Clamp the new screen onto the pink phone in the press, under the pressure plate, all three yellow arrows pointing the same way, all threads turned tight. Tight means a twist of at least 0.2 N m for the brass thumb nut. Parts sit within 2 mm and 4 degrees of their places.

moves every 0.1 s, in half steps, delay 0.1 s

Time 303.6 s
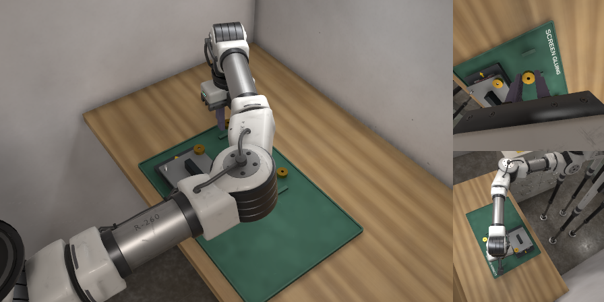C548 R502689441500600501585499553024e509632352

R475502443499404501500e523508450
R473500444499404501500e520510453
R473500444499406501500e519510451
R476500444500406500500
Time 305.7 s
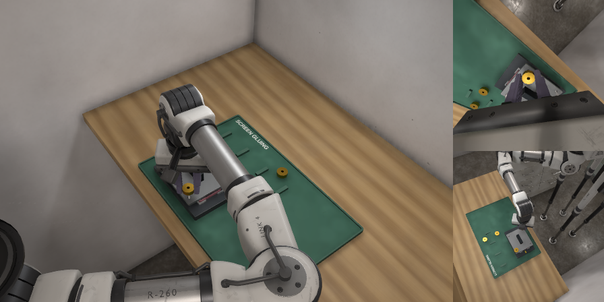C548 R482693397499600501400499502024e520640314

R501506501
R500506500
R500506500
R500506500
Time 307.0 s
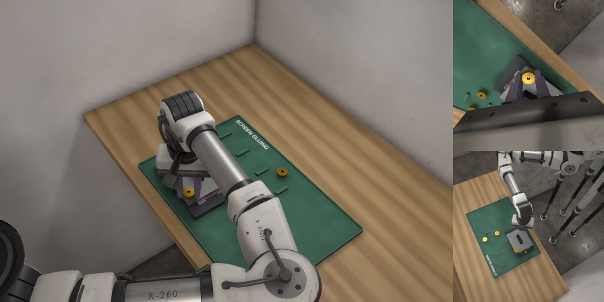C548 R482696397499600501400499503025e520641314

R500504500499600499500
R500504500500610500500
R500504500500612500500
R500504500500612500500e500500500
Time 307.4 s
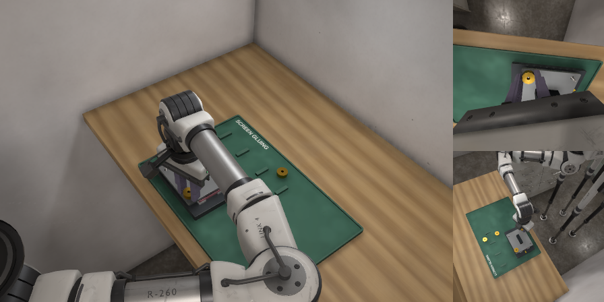C548 R482697397500600501424499565024e520640314

R499504501500614500500
R499504501500614500500
R499504501500614500500
R500504500500614500500
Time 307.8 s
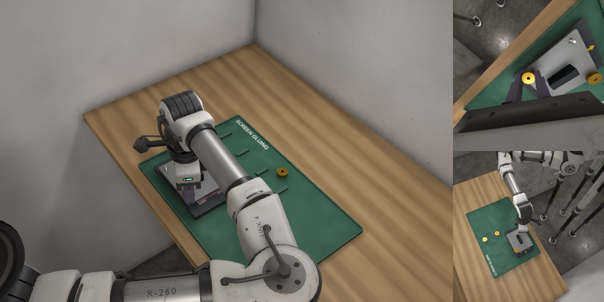C548 R482697396500600500496500600024e520639314

R500504500500614500500e501500496
R500504503500612500500
R500504503500612500500
R500504503500614500500
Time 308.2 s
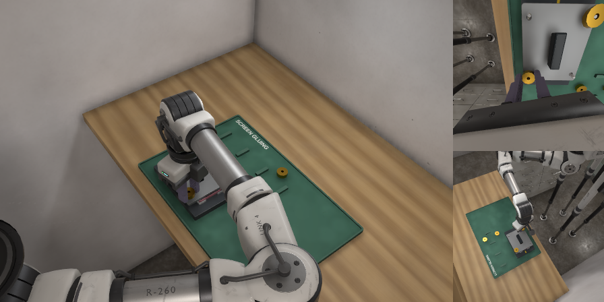C548 R482697396499600500571500570024e520638314

R500504503500614500500
R500504503501614499500
R500504503501614499500e500500500
R501504501500614500500
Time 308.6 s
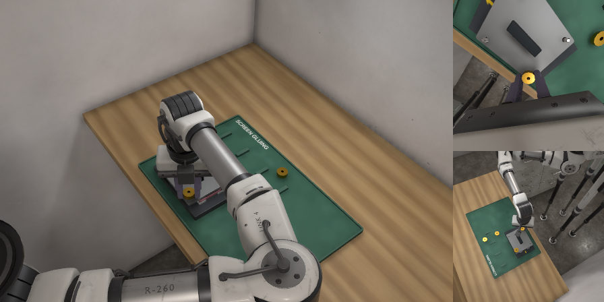C548 R482697396500600501600501494024e520636314

R501504501500614500500
R501504501500614500500
R501504501500612500500
R501504501500612500500
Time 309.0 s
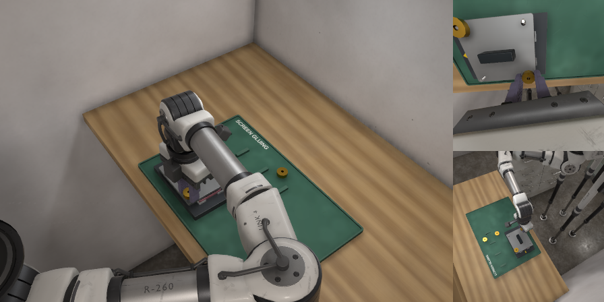C548 R482697396499600501563501422024e520634314

R501504501500614500500
R501504501500614500500
R501502501500608500500e499494501
R501504501500596500510
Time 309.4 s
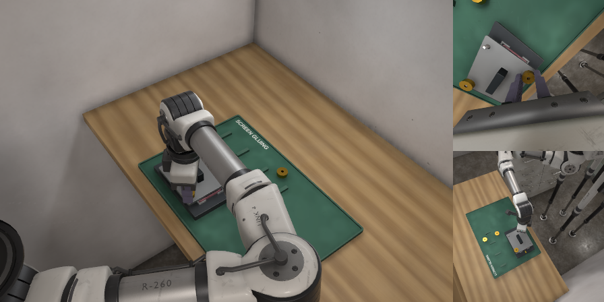C548 R482697396499600501485501401024e520632314

R501504501500560500507
R501502501500526500500
hold
R500500500
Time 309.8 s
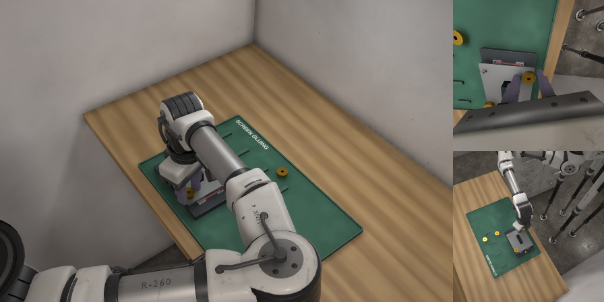C548 R482697397499600501442500418034e520631314

hold
hold
hold
hold
R500500500500464500500
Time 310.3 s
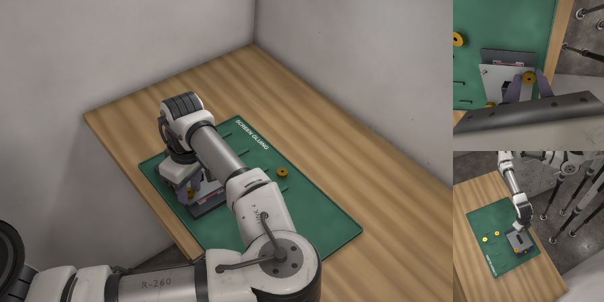C548 R482697397499600501442500419031e520631314

R500500500500426500500
R500500500500402500500
R500500500500394500500
R500500500500390500500e501516501
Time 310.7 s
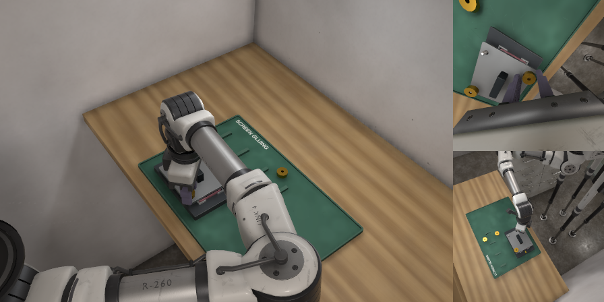C548 R482697397499600501494501400031e520632314

R500500500500388500500
R500500500500388500500
R500500500501388499500
R500500500501388499500
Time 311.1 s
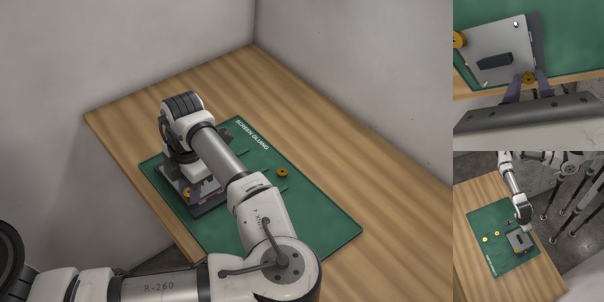C548 R482697397499600500569501428031e520634314

R500500500500388500500
R499500501499388501500e501514501
R500502500500388500500
R500500500500388500500
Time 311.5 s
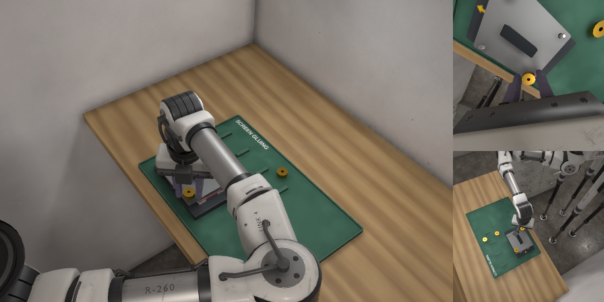C548 R482697397499600501600501503031e520636314

R500500500500388500500
R500500500500388500500
R500500500500388500500
R500500500500388500500e501514499
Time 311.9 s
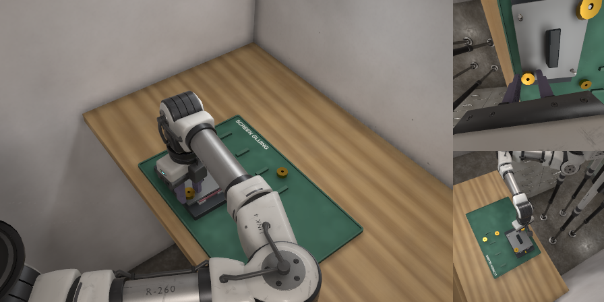C548 R482697397500600501565500576031e520637314

R499500499500388500500
R500500500500388500500
R500500500500388500500
R500500500500388500500
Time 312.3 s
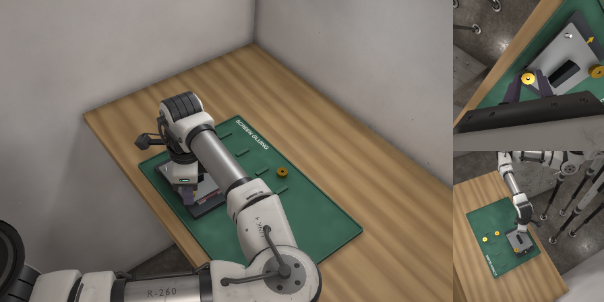C548 R482697397500600501488499599031e520639314

R500500500500388500500
R500500500500388500500e499508504
R500502500500390500500
R500502500500398500500
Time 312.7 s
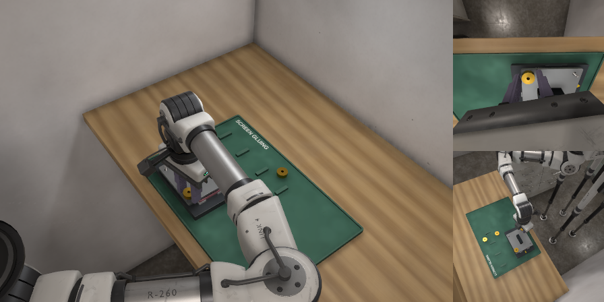C548 R482697397500600501418499558031e520640314

R500500500500412500487
R500498500500446500500
R500500500500478500500
R500500500
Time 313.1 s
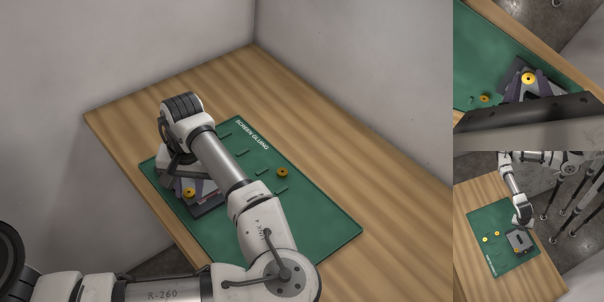C548 R482697397499600501400499509026e520641314

hold
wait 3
R500500500499536499500
R500500500499574499500e500500503
R500500500500598500500
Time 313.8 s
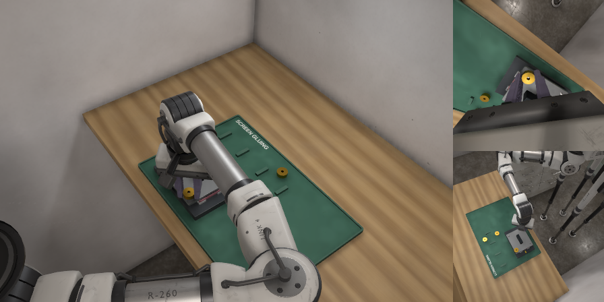C548 R482697397500600501402499518024e520641314

R500500500500606500500
R500500500500610500500
R500500500500612500500e500498500
R499500501500612500500
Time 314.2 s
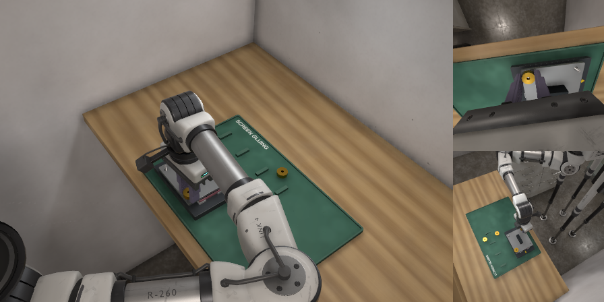C548 R482697397500600501441499581024e520640314

R499500501500612500500
R499500501500612500500
R499500501500612500500
R499500501500612500500e500496500
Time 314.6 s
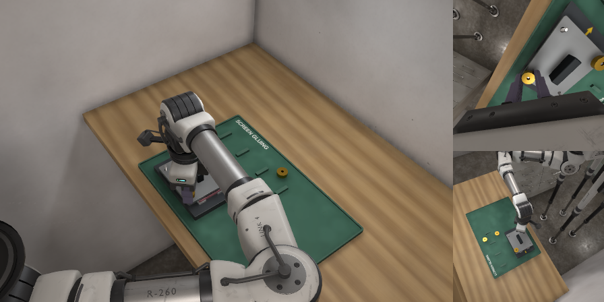C548 R482697396499600501521500598024e520639314

R499500501500612500500
R499500501500612500500
R500500503500612500500e499496504
R500500503500612500500
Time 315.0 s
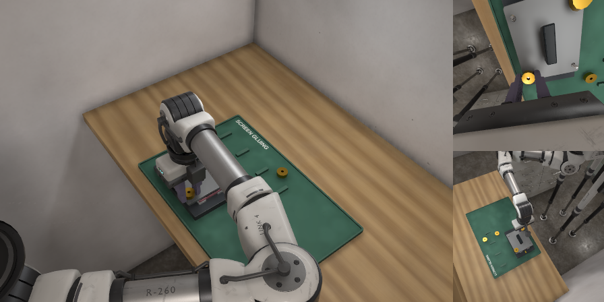C548 R482697396499600500586500551024e520637314

R500500503501612499500
R500500503501612499500
R500500503500612500500
R500500503500612500500e499496504
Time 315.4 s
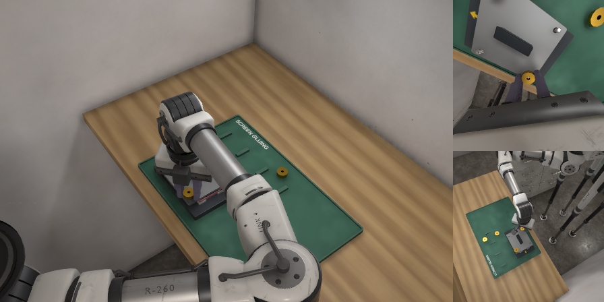C548 R482697396499600500596501471024e520636314

R502500504501612499500
R503500503501612499500
R503500503500614500500
R503500503500614500500
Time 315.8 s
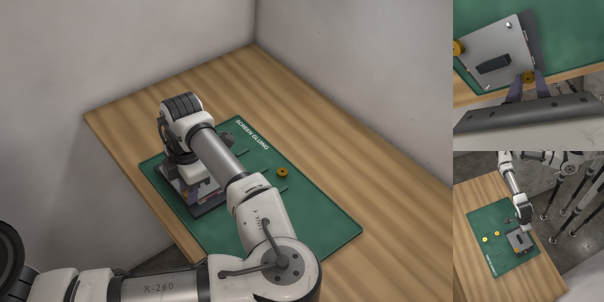C548 R482697396499600501543501410024e520634314

R501500501499610499500e500490500
R501500501499602499500
R501500501500588500510
R501500501500556500507
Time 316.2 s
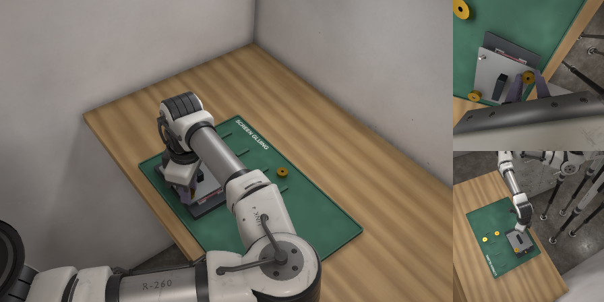C548 R482697397499600501464500407024e520632314

R503500500499522499500
hold
R500500500500500500500
hold
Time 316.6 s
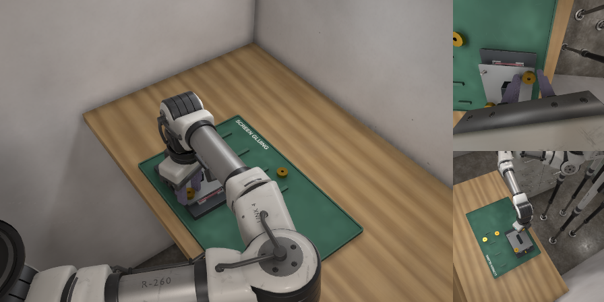C548 R482697397500600500442500419032e520631314

hold
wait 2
R500500500500464500500
R500500500500426500500
R500500500500404500500e503514497
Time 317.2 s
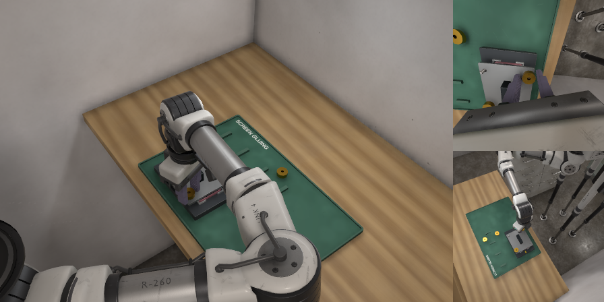C548 R482697397499600501450500413031e520631314

R500500500500394500500
R500500500500388500500
R500500500500388500500
R500500500500388500500
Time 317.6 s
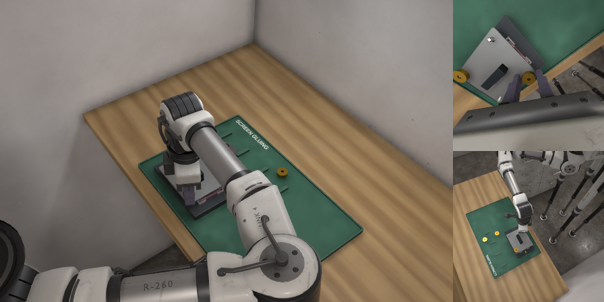C548 R482697397500600500524501403031e520633314

R500500500500388500500e503518497
R500500500500388500500
R500500500500388500500
R500500500500388500500
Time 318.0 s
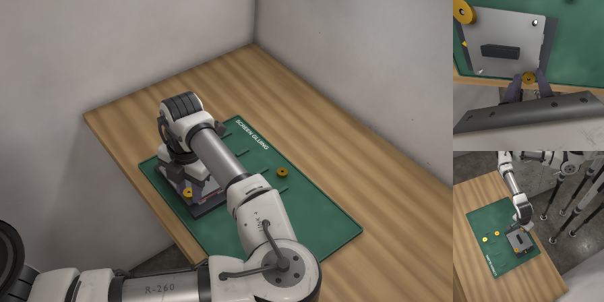C548 R482697397500600501588500453031e520636314

R500500500500388500500
R500500500500388500500
R500500500500388500500
R500500500500388500500e501516499
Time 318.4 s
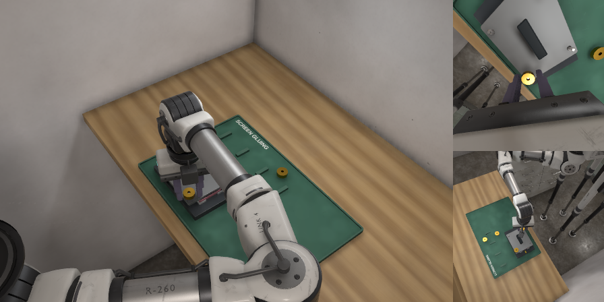C548 R482697397500600501594500533031e520637314

R500500500499388501500
R500502500499388501500
R500502500500388500500
R500500500501388501500
